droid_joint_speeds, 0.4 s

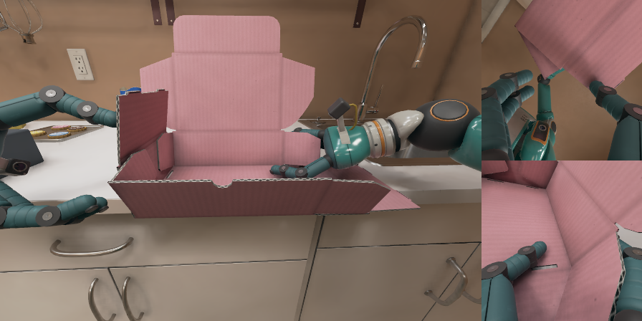R joints 33 43 -22 98 -84 49 -159, 519 -95 933, 36 86 -36, 91 -25 32, 51, tips 0 -28 144, 12 40 147, -12 39 146. L joints 20 69 -23 118 -39 43 -40, 370 135 1002, 13 -97 -18, 64 -6 77, 73, tips 0 45 146, 12 -45 146, -12 -45 147. Torso joints 481. Base. Head -3 24. Camera 199 -4 1071, 92 -4 -40, -5 -100 0

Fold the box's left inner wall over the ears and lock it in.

[0.00, 0.00, 0.00, 0.00, 0.00, 0.00, 0.00, 0.56, 0.000, 0.000, 0.000, 0.000, 0.000, 0.000, 0.000, 0.000, 0.000, -0.01, -0.12, -0.05, 0.03, 0.00, -0.17, 0.06, 0.42, 0.000, 0.000, 0.000, 0.000, 0.000, 0.000, 0.000, 0.000, 0.000, 0.000, 0.000, 0.000, 0.000, 0.00, 0.00]
